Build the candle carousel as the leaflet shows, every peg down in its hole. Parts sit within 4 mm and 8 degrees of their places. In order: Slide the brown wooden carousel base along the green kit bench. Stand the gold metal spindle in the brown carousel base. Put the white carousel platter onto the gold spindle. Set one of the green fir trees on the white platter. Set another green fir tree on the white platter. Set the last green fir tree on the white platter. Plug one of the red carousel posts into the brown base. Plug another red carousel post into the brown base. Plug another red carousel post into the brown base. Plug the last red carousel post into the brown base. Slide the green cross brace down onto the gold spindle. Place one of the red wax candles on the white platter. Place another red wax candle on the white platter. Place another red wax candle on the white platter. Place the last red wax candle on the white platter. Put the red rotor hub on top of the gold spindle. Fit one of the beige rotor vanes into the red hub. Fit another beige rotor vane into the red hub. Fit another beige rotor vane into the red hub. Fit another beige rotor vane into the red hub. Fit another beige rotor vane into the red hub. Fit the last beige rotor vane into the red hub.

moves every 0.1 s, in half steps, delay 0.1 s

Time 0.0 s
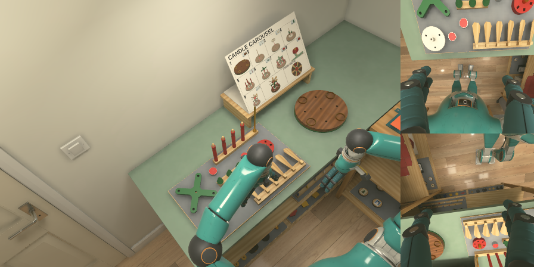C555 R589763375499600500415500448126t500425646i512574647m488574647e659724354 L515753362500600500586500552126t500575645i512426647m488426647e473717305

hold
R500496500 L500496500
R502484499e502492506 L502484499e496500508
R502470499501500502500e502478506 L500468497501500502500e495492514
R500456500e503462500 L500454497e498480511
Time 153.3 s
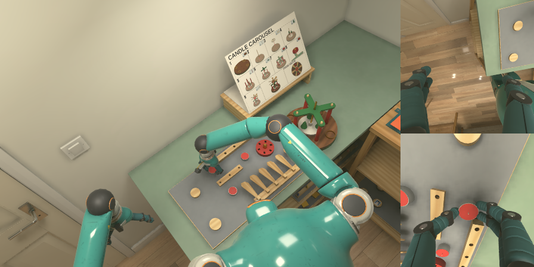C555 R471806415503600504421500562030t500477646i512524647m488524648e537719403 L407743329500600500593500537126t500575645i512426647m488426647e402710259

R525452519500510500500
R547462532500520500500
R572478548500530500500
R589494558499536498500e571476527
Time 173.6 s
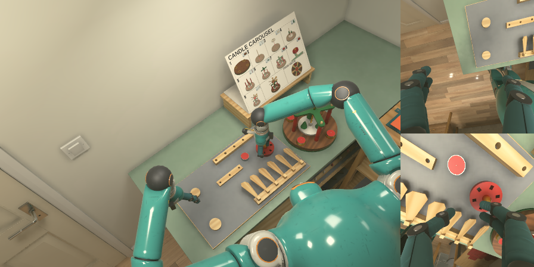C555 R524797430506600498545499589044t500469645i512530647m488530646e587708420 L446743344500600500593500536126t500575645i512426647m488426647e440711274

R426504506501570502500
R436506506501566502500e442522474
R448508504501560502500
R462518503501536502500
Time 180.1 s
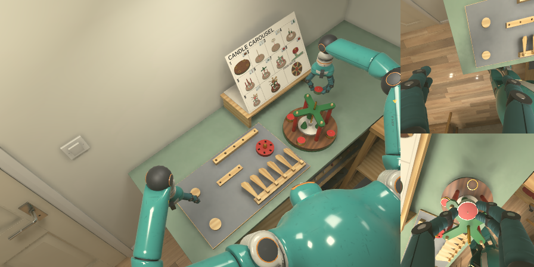C555 R598770486498600495592500461030t500475645i512523647m488522647e633704424 L446743344500600500593500536126t500575645i512426647m488426647e440711274

R524584509e514538512
R506588498e507532510
R497586492e502532509
R493584490e499532508
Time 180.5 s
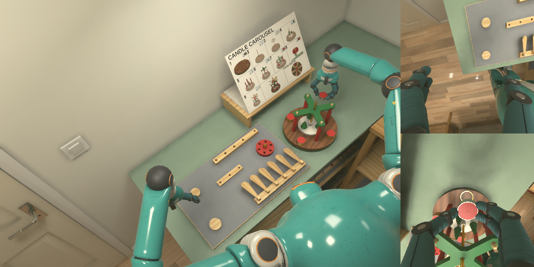C555 R603787488498600495591499458030t500475645i512523647m488522647e635712426 L446743344500600500593500536126t500575645i512426647m488426647e440711274

R493580490e499532508
R496566491e499528508
R496542495e498518504
R499518498e498506501
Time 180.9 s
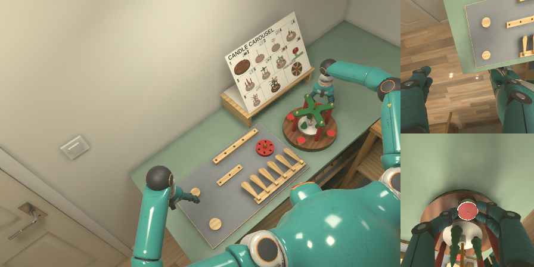C555 R602803487499600495591499458030t500475645i512523647m488522647e634718428 L446743344500600500593500536126t500575645i512426647m488426647e440711274

hold
hold
hold
hold
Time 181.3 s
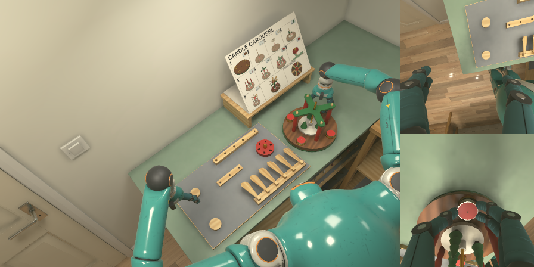C555 R602804486499600495591499458030t500475645i512523647m488522647e634718428 L446743344500600500593500536126t500575645i512426647m488426647e440711274

hold
R500502497501502502500
R499506496504502502500
hold
hold
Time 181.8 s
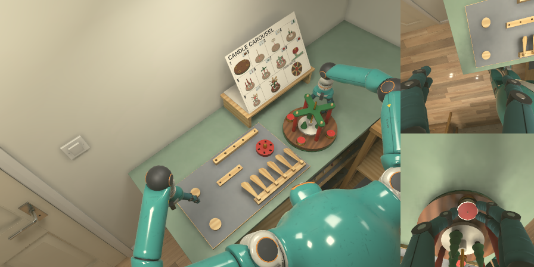C555 R601805486498600497590501457030t500475645i512523647m488522647e635717428 L446743344500600500593500536126t500575645i512426647m488426647e440711274

R502500499
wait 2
R501504502
R502508503
R501510502
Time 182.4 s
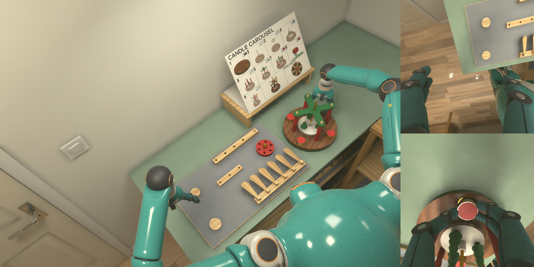C555 R602806486498600497590501457030t500475645i512523647m488522647e635718428 L446743344500600500593500536126t500575645i512426647m488426647e440711274

R500510500
hold
hold
hold
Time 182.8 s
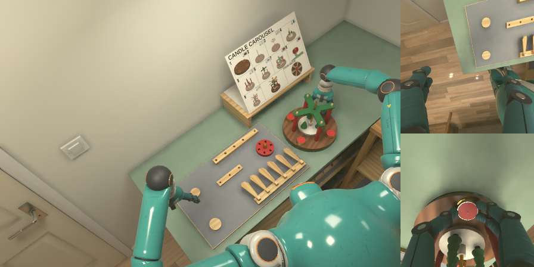C555 R602807486498600497590501457030t500475645i512523647m488522647e635719428 L446743344500600500593500536126t500575645i512426647m488426647e440711274

Rt500501500i500496499m500497499
Rt500499500i500499500m500499500
Rt500499500i500502500m500502500
Rt500498500i500503500m500503500
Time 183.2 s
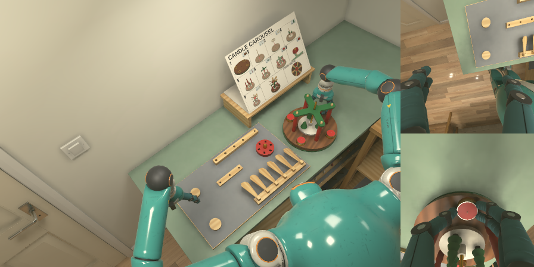C555 R602807486498600497590501457033t500473646i512524647m488523647e635719428 L446743344500600500593500536126t500575645i512426647m488426647e440711274

Rt500497500i500505500m500505500
R500494500t500495500i500506500m500506500
R500476500t500497500m500505500
R501456502
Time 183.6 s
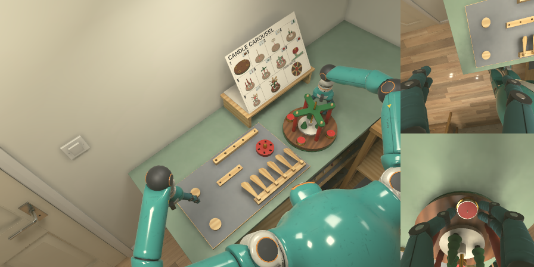C555 R602805486498600497590501457043t500469646i512530647m488529647e636718428 L446743344500600500593500536126t500575645i512426647m488426647e440711274

R504436505i500500499
R504424509
R506416511499500498500e497466490
R504414509e492462489
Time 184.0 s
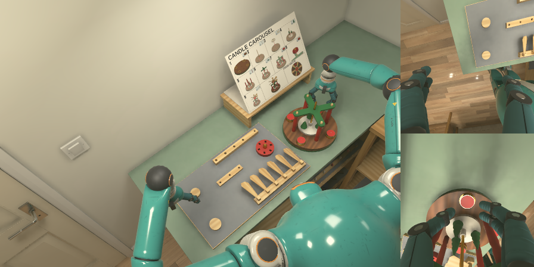C555 R603790487498600497590501457044t500469646i512530646m488530647e637711426 L446743344500600500593500536126t500575645i512426647m488426647e440711274

R495412504
R482416493500496500500
R465428481502476499500
R449446469502456499500
